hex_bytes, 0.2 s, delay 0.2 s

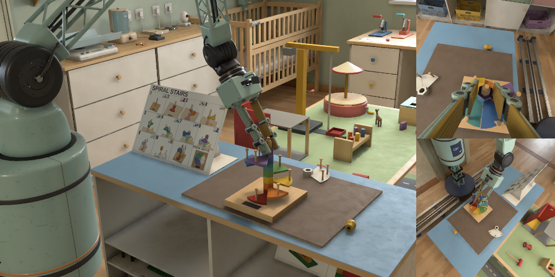R 165 629 1511, 42 83 -36, -65 0 -76, 36. Camera 839, -2 37 93, 100 4 0

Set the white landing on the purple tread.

7E87FB7A3800800800BA1
